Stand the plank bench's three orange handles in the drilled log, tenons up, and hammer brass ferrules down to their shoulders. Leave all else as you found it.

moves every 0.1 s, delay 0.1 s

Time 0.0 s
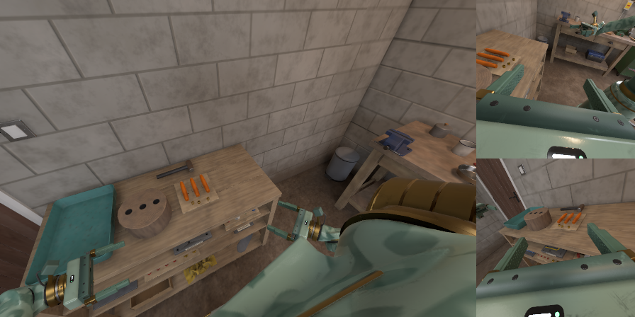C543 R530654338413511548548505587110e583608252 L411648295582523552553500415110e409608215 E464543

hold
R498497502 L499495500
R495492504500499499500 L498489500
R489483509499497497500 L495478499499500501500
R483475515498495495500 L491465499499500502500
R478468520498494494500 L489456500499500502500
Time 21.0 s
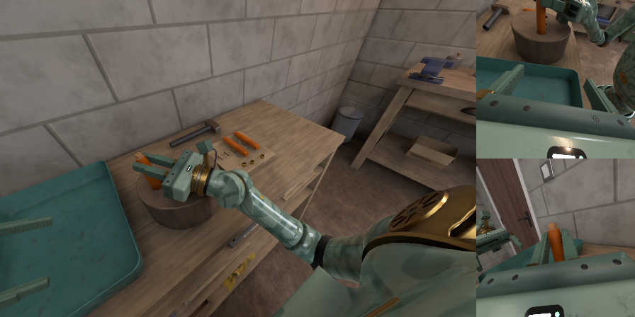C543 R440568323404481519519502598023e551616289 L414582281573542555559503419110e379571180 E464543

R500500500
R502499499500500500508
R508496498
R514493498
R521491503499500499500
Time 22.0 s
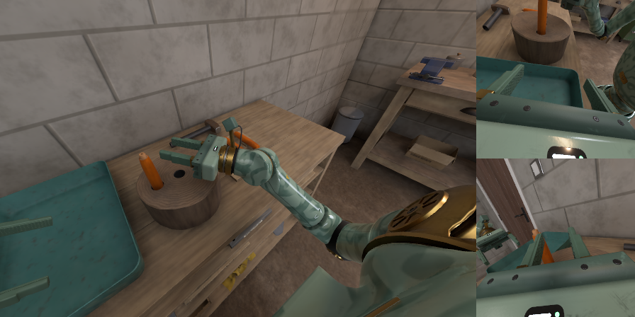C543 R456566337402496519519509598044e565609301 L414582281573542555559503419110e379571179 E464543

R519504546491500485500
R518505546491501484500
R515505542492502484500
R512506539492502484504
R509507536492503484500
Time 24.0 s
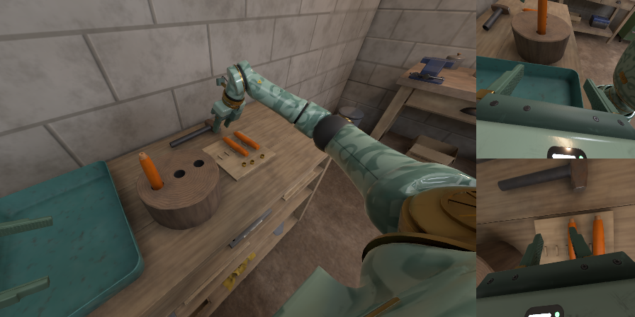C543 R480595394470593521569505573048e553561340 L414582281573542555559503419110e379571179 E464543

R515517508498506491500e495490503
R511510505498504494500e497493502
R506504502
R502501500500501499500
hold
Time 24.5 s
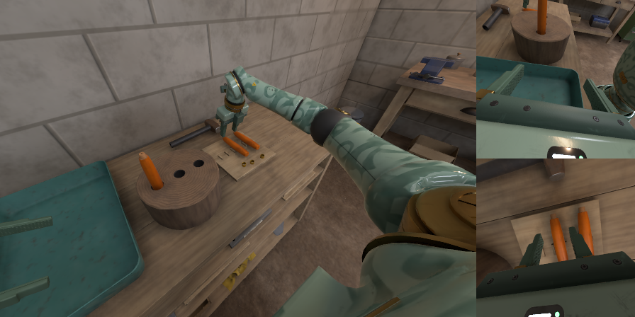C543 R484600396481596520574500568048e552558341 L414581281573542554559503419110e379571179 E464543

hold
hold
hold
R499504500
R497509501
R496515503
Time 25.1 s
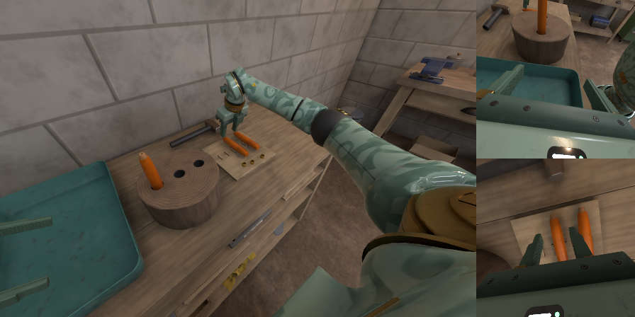C543 R484601397482596520574500567048e551559341 L414581281573542555559503419110e379571179 E464543

R495520505
R496521505
R497517504
R498512502
R498508501
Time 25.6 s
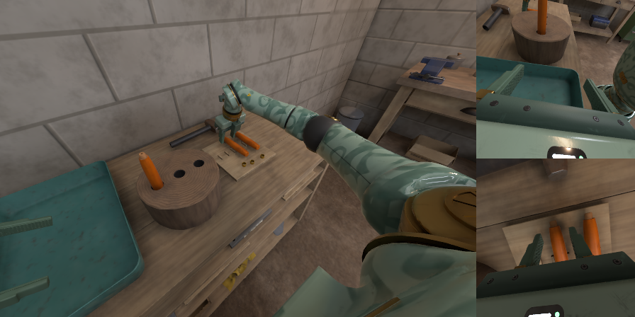C543 R482611399482596520574500567048e547563340 L414581281573542554559503419110e379571179 E464543

hold
hold
R501499499500500500470
hold
hold
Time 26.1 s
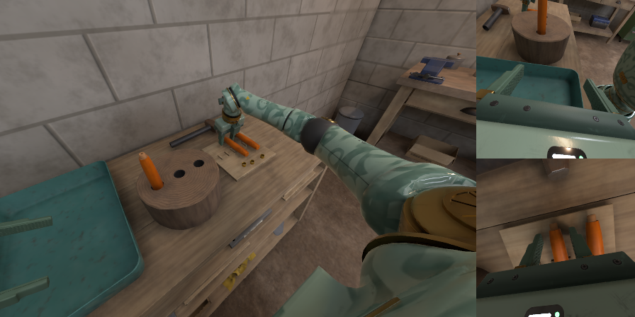C543 R482613399482596520574500567022e547564340 L414581281573542554559503419110e379571179 E464543

R500499500
hold
R500496499
R501492499
R502486498
R503483497
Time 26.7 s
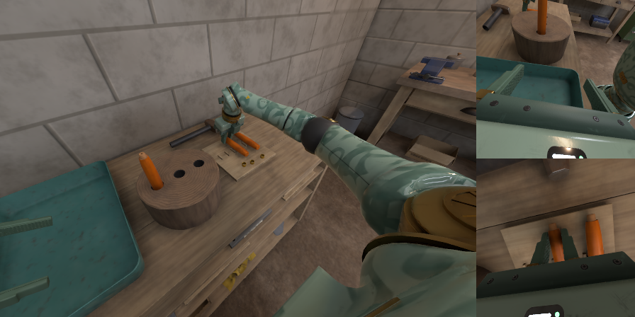C543 R482610399482596520574500567022e547562340 L414581281573542554559503419110e379571179 E464543

R502485497
R501489498
hold
hold
hold
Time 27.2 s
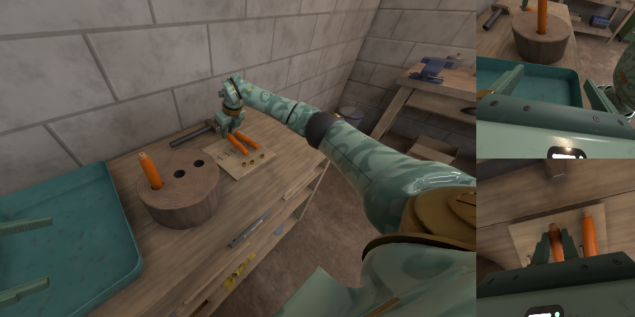C543 R482605398482596520574500567022e549560341 L414581281573542554559503419110e379571179 E464543

R498495499501499502500
R494489497502497505500
R490482494503494509500
R485476492504492512500
R483471490505491515500
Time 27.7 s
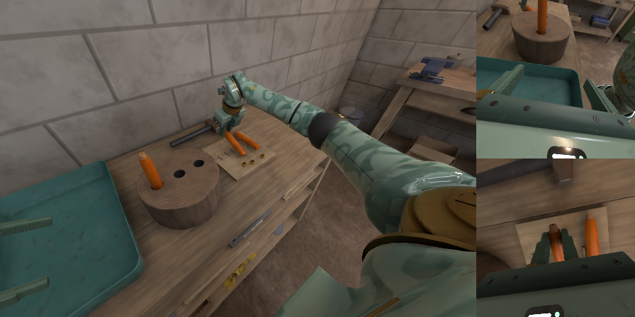C543 R479600396471593522569504572022e553561341 L414581281573542554559503419110e379571179 E464543

R483470489505490516500
R484471488505490516500
R485472487505490515500
R486471486505490516500
R486471485505491516500
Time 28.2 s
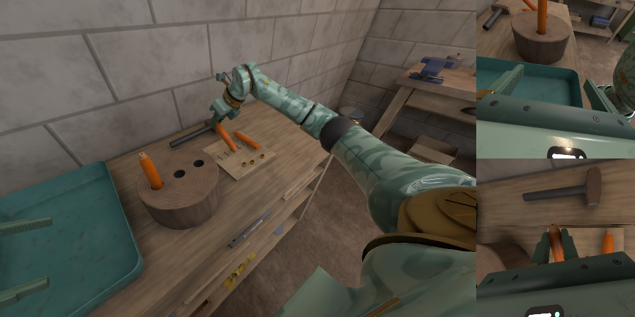C543 R470584391442578523553514584022e560564339 L414581281573542554559503419110e379571179 E464543

R487472483505491516500e509514493
R488473482505491516500
R489474481505491516500
R490475481505491516500
R491475479505491517500
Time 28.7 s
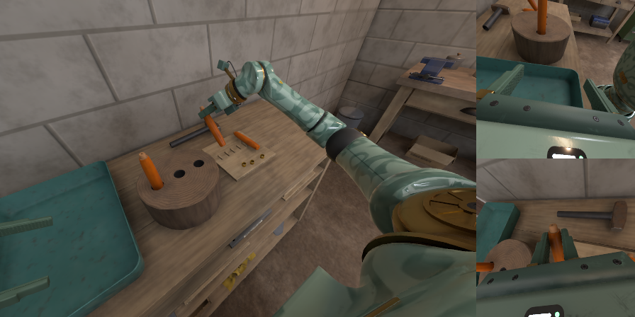C543 R464570381419556518533519592022e565571336 L414582281573542554559503419110e379571179 E464543

R491476477505491517500
R492478475505492517500
R493479473505492517500
R493480471505492517500
R493482469505493517500
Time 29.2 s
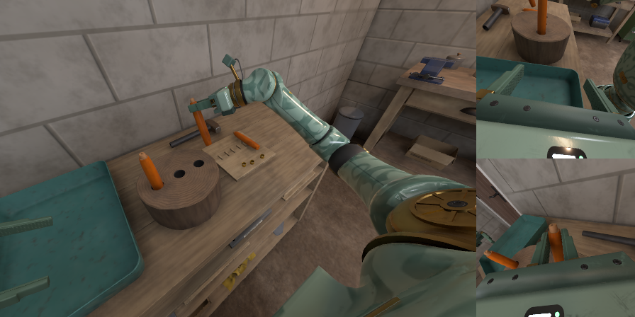C543 R460558369404526508513517598022e567581330 L414582281573542554559503419110e379571179 E464543

R494485467505493518500
R494487464506494518500
R493490460506494518500e491533476
R493493457506495517500e488534472
R492498456506496517500
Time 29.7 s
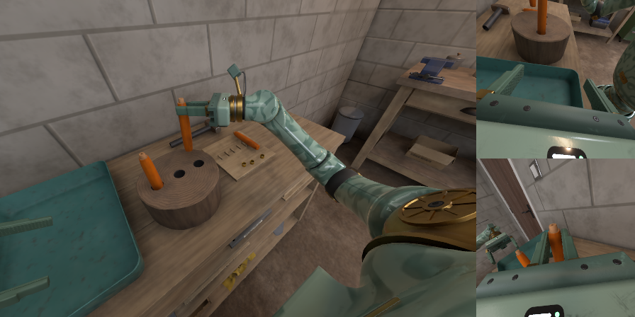C543 R457551350400494498498508600022e564596318 L414582281573542554559503419110e379571179 E464543

R491501457506497515500
R493503466505498511500
R495502477503499507500
R497501488501500504500
hold
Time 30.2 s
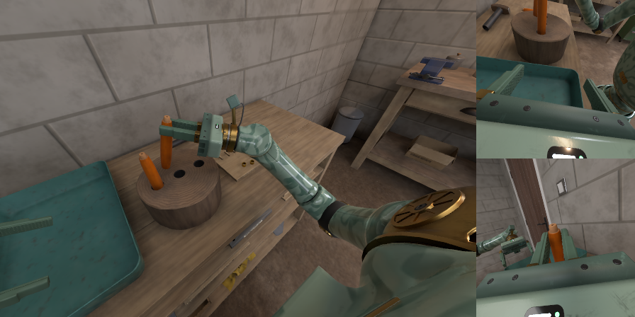C543 R453552333404473494494499600022e559607306 L414582281573542554559503419110e379571180 E464543

hold
hold
R500502500501499500500
R500506499
R499512499501500499500
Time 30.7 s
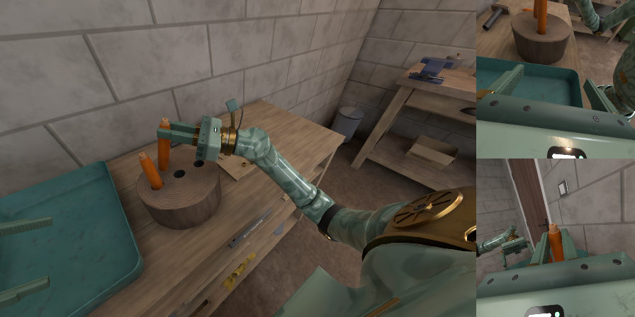C543 R453553332404473493493498600022e559607306 L414582281573542554559503419110e379571180 E464543

R499517499
R499520499
R500521500
R500523500
R498524501
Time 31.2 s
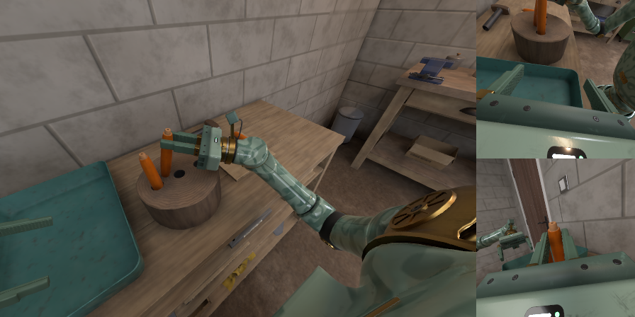C543 R453561332404472493494497600024e559611301 L414582281573542555559504419110e379571180 E464543

R497521502
R497518502499500497493
hold
hold
hold
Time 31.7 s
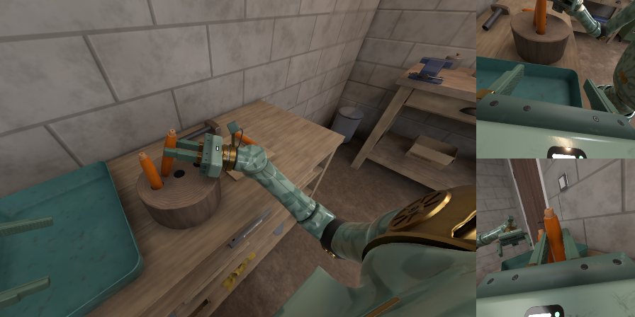C543 R453565332405471493494498600025e559612298 L414582281573542555559504419110e379571180 E464543

R497508501
R497507501500500497504
R498507501
hold
hold
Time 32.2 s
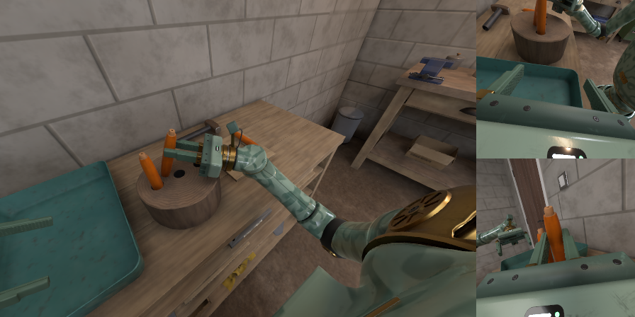C543 R453566332404472493493498600025e560612299 L414582281573542555559504419110e379571180 E464543

R498504501
R498501501
R499495501
R501489500
R502487499
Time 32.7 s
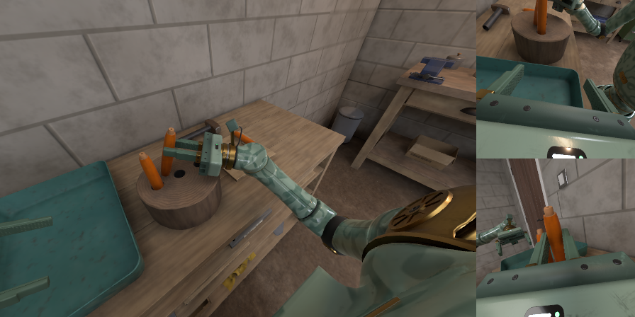C543 R453563332404474493494498600025e561610301 L414581281573542554559503419110e379571179 E464543

R501491499
R500495499
hold
hold
R501500500
hold
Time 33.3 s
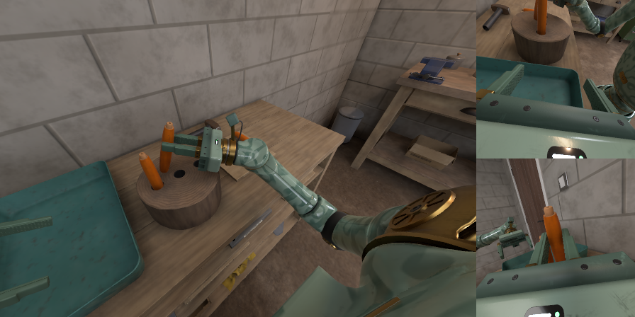C543 R453561332404474493494498600025e561609302 L414582281573542555559503419110e379571180 E464543

R500503500498500499500
R498508499496500498500
R496515499496500495500
R495520500497500492500
R496521500498500491500
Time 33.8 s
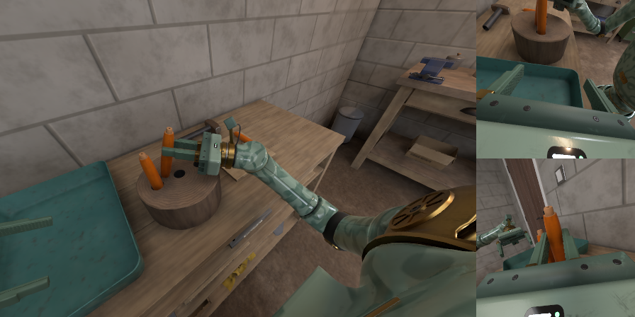C543 R452566332402479494494503600025e562609303 L414581281573542555559504419110e379571180 E464543

R496527500499500491500
R496526501
R497520501
hold
hold
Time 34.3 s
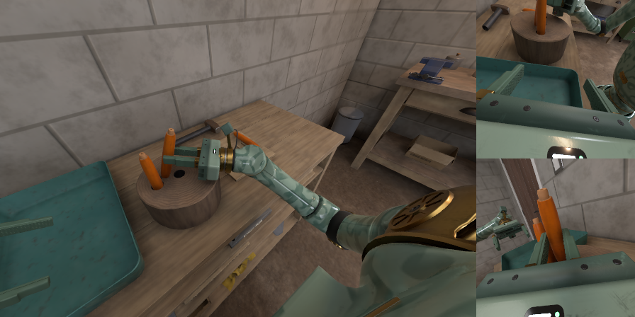C543 R451571332401484494494504600025e563609303 L414582281573542555559504419110e379571180 E464543

R498510501
hold
R498508501
R498506501
R499502501e500499502
R500496500
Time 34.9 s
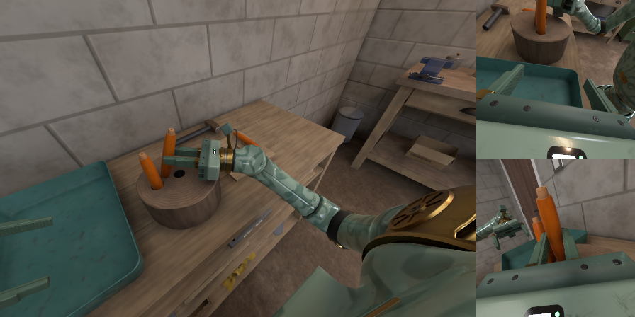C543 R451572331401485494494504600025e564609303 L414582281573542555559504419110e379571180 E464543

R501490500
R502487499
R501490499
hold
hold
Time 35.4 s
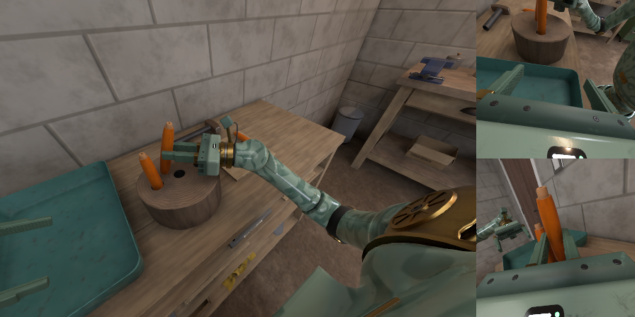C543 R451567331401487495494504600025e564607305 L414581281573542555559504419110e379571179 E464543

R501499499
hold
hold
R501502500501500502500
R501504501502500504500
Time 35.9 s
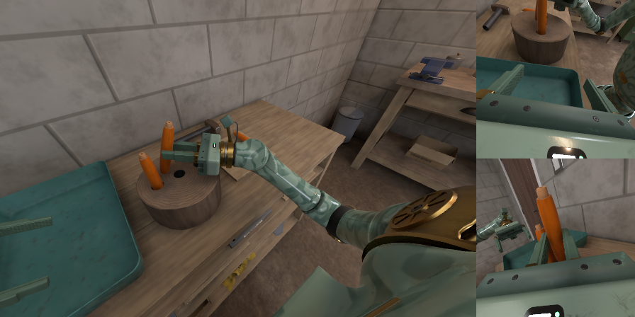C543 R452568331401486494494504600025e564607304 L414581281573542555559503419110e379571179 E464543

R501507502
R500510502502500501500
R499510501502500498500
R499510500501500495500
R499508500500500495500
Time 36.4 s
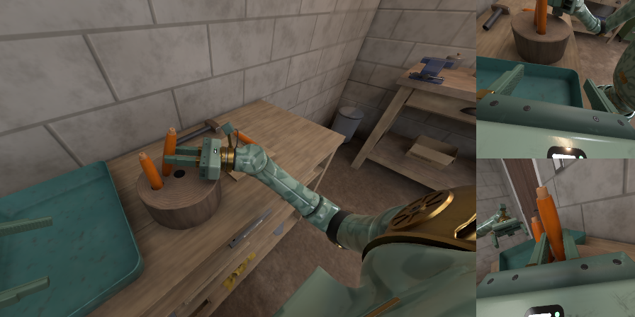C543 R451572332401486494494500600025e564608303 L414581281573542555559504419110e379571180 E464543

R500509500
R500510500
hold
R498509500500500497500
hold
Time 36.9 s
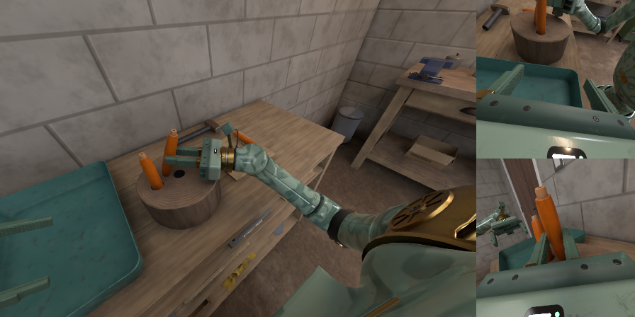C543 R452572332401486494494500600025e564608303 L414582281573542555559504419110e379571180 E464543

R498508501
R498505501
R499502500
R500495500
R501489499
R502487499
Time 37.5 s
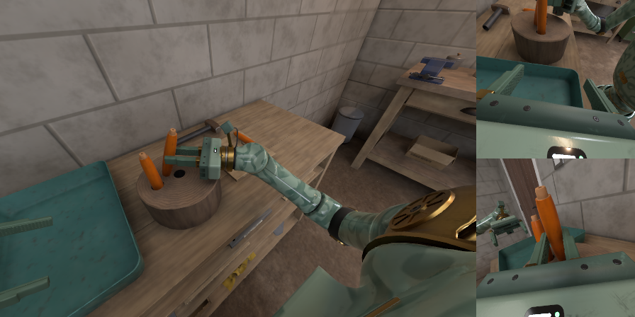C543 R452571332401489494494500600025e566606305 L414582281573542554559503419110e379571179 E464543

R501490499
hold
hold
hold
R501500499500500497500
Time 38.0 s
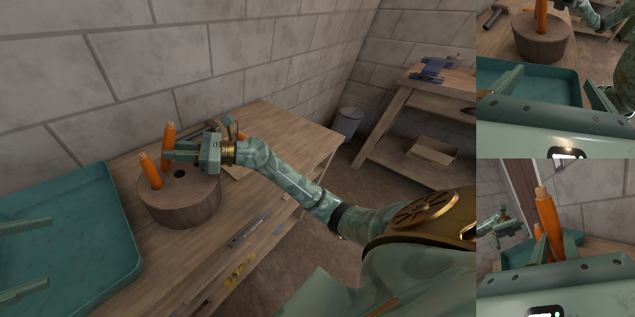C543 R452568332401489494494500600025e565606307 L414581281573542555559503419110e379571179 E464543

R502500500500500494500
R502500500501500489500
R503500500502500485500
R503500500502500483500
R504500501501500484500
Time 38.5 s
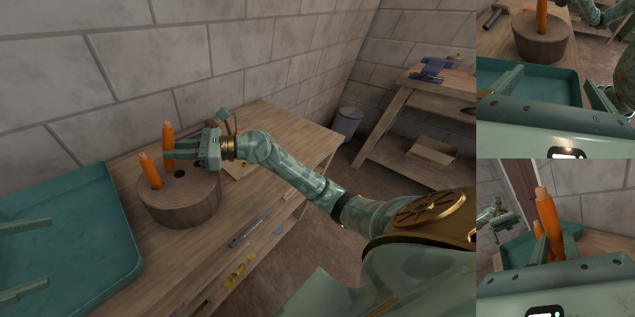C543 R453568332400507494494500600025e568597316 L414582281573542555559503419110e379571179 E464543

R503500501501500487500
R502500500501500492500
R501500500500500496500
R501500499
hold
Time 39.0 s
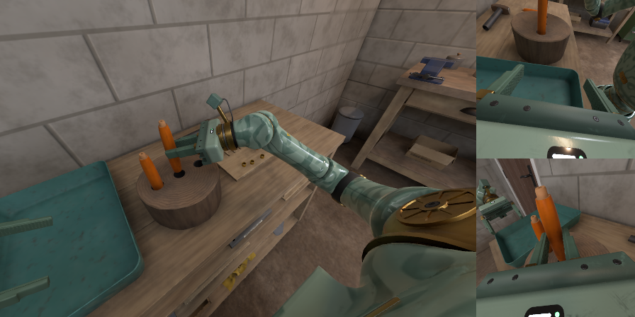C543 R454568332403524495494500600025e568592322 L414582281573542554559503419110e379571179 E464543

hold
R500502500
R501505500
R501511500
R501516500
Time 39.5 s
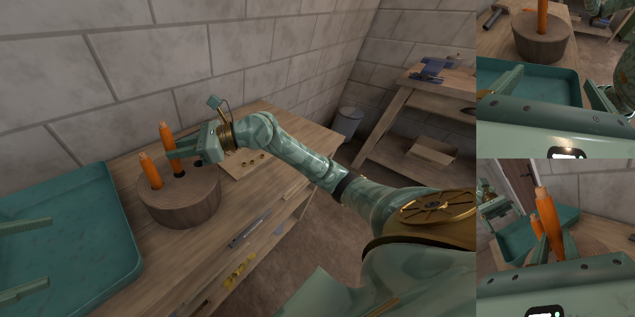C543 R454570332403524494494500600025e569593320 L414582281573542554559503419110e379571179 E464543

R500520500
R500520500
R500518499
R501514499
R501510500
